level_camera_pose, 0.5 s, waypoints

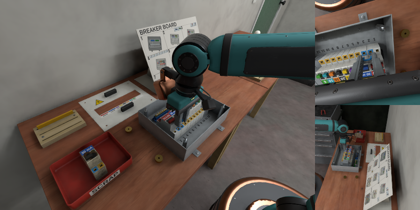R 89 378 360, 0 100 0, -72 0 -70, 21. Base. Camera 460, 2 66 75, 100 -3 0
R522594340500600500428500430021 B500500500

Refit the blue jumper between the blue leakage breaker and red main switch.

R522599340500600500428500430015
